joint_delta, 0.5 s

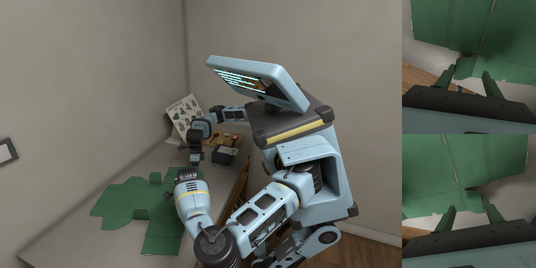R joints 97 41 -84 116 78 -85 74, 425 -137 64, -1 11 -99, 2 -99 -11, 63. L joints 96 45 -84 119 76 -85 75, 418 156 64, 1 -10 -100, 3 -99 10, 63. Torso joints 422. Base. Camera 304 798 754, 9 -89 -44, -100 -8 -2

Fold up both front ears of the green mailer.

R498498509501509510496499 L499499508503506511499499 B500500500
